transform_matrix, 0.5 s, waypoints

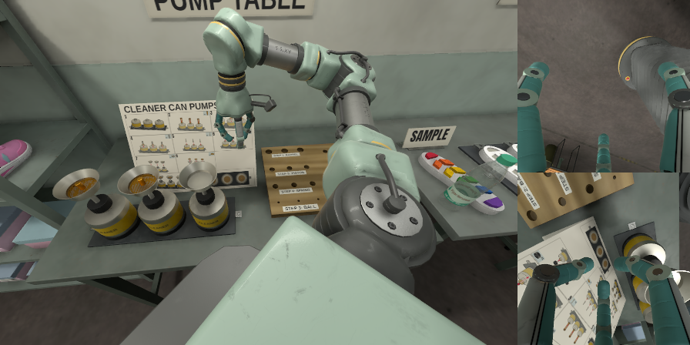R 398 -355 230, 1 0 -100, 9 100 0, 32, tips 0 -23 146, 21 12 146, -21 12 147. L 301 383 189, 0 0 -100, 33 -95 0, 142, tips 0 82 147, 71 -41 147, -71 -41 147. Base. Head -50 48. Camera 75 -61 567, 43 -52 -74, -77 -64 0
right matrix: -0.996 0.090 0.008 0.398 0.090 0.996 0.003 -0.355 -0.008 0.004 -1.000 0.230; gripper: 0.032; thumb: 0.000 -0.023 0.146; index: 0.021 0.012 0.146; middle: -0.021 0.012 0.147
left matrix: 0.945 0.326 -0.003 0.301 0.326 -0.945 -0.001 0.383 -0.003 0.000 -1.000 0.189; gripper: 0.142; thumb: 0.000 0.082 0.147; index: 0.071 -0.041 0.147; middle: -0.071 -0.041 0.147
base: 0.000 0.000 0.000
head: -0.877 0.836

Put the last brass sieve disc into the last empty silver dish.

right matrix: -0.994 0.107 0.007 0.308 0.107 0.994 -0.002 -0.555 -0.007 -0.001 -1.000 0.198; thumb: 0.000 -0.024 0.147; index: 0.021 0.011 0.147
left matrix: 0.945 0.326 -0.004 0.301 0.326 -0.945 0.000 0.383 -0.004 -0.001 -1.000 0.189
